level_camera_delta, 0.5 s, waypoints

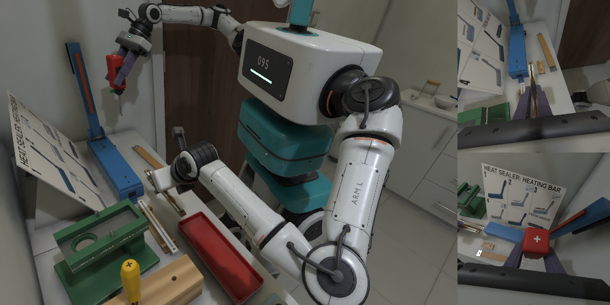R -360 315 854, -40 79 -47, -76 0 65, 42. L -130 494 538, -41 77 49, 77 0 63, 15. Base. Camera 599, 6 55 83, 99 -12 0

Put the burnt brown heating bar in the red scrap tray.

R500499500500500500490 L647532387500501500485 B500500500
